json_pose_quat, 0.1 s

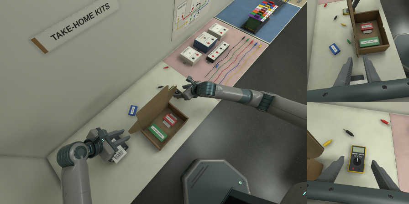R 709 -238 53, 58 -2 -81, -4 -100 0, 83. L 702 206 204, 0 -56 -83, -100 0 0, 32. Base. Camera 483 179 867, 33 -27 -90, -71 -70 -5
{"right": {"position": [0.709, -0.238, 0.053], "rotation": [0.006, 0.952, -0.019, 0.305], "gripper": 0.083}, "left": {"position": [0.702, 0.206, 0.204], "rotation": [0.206, 0.677, -0.675, 0.209], "gripper": 0.032}, "base": [0.000, 0.000, 0.000]}

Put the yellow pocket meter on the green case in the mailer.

{"right": {"position": [0.729, -0.237, 0.025]}}
